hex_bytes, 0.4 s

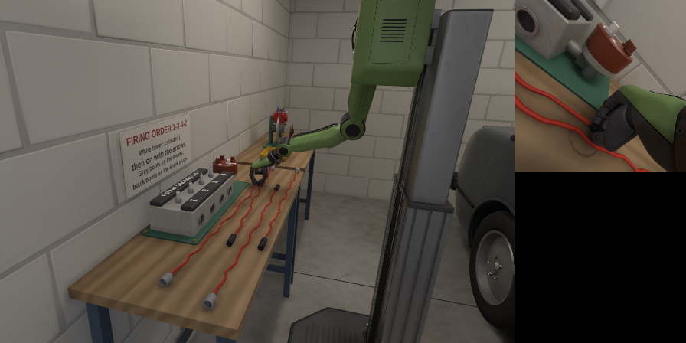R 21 500 1337, -2 98 18, -94 -8 34, 9, tips 14 35 123, 23 58 124, 6 59 124, -10 40 62. Base. Camera 516, 1 32 95, 100 -3 0

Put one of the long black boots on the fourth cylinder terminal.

7EA85469A7B784385CFFF80080080080080080080080080080080D7E3800800800
